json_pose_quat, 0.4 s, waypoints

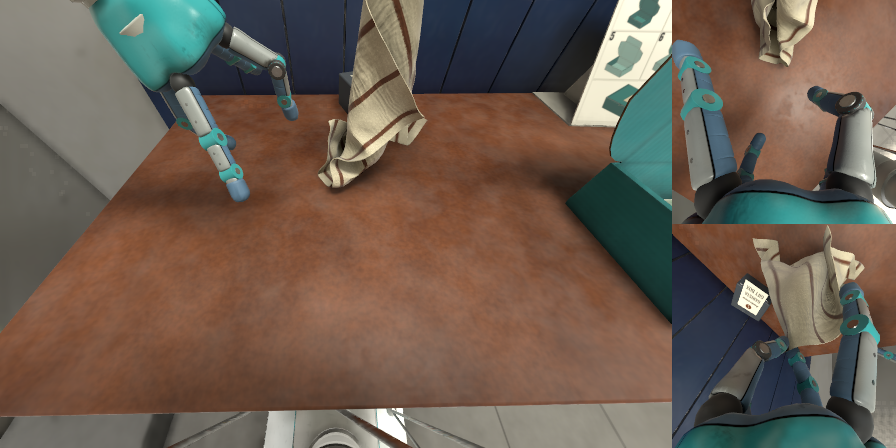R 530 -84 301, 39 12 -91, -18 98 5, 0, tips 0 0 123, 76 0 122, 0 8 126, -75 0 122. L 388 89 159, 22 -39 -89, 0 -91 40, 70, tips 0 42 124, 93 0 111, 0 -42 124, -95 0 110. Base. Head 0 52. Camera 151 0 287, 61 0 -79, 0 -100 0
{"right": {"position": [0.530, -0.084, 0.301], "rotation": [0.203, -0.083, 0.975, 0.043], "gripper": 0.000, "thumb": [0.000, 0.000, 0.123], "index": [0.076, 0.000, 0.122], "middle": [0.000, 0.008, 0.126], "ring": [-0.075, 0.000, 0.122]}, "left": {"position": [0.388, 0.089, 0.159], "rotation": [0.205, 0.972, 0.025, 0.110], "gripper": 0.070, "thumb": [0.000, 0.042, 0.124], "index": [0.093, 0.000, 0.111], "middle": [0.000, -0.042, 0.124], "ring": [-0.095, 0.000, 0.110]}, "base": [0.000, 0.000, 0.000], "head": [0.001, 0.908]}

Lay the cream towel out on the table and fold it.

{"right": {"position": [0.516, -0.073, 0.354], "rotation": [0.266, -0.109, 0.957, 0.046], "thumb": [0.000, 0.017, 0.111], "middle": [0.000, -0.021, 0.105]}, "left": {"position": [0.386, 0.101, 0.173], "rotation": [0.231, 0.953, -0.099, 0.170], "index": [0.097, 0.000, 0.108], "middle": [0.000, -0.042, 0.123], "ring": [-0.097, 0.000, 0.108]}}
